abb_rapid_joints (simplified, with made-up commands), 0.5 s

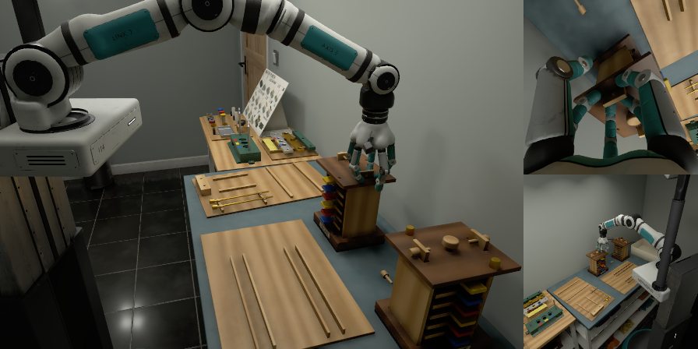R joints -9 63 55 2 60 -99, 768 116 227, 2 4 -100, -28 96 3, 56, tips 0 -54 150, 23 -7 146, 10 23 146, -17 23 146, -23 -8 146. Torso joints 925. Base. Camera 520 -747 647, -3 90 -44, 100 3 -1
MoveAbsJ [-8.6,63.3,54.7,2.4,60.2,-98.9], v10, fine, tool0;
g_MoveTo 55.6;
Set_thumb [0.0,-53.9,150.0];
Set_index [23.1,-6.8,146.1];
Set_middle [10.4,22.6,146.2];
Set_ring [-17.1,23.0,146.2];
Set_little [-23.1,-7.7,146.3];
Set_torso [925.0];
Set_base [0.0,0.0,0.0];

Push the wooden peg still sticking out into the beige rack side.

MoveAbsJ [-10.6,62.5,55.5,-3.8,59.7,-93.9], v50, fine, tool0;
g_MoveTo 57.9;
Set_thumb [0.0,-54.1,150.0];
Set_index [23.9,-9.4,148.1];
Set_middle [16.1,23.4,146.3];
Set_ring [-17.5,22.6,146.0];
Set_little [-23.2,-7.8,146.4];
Set_base [0.2,0.1,0.0];
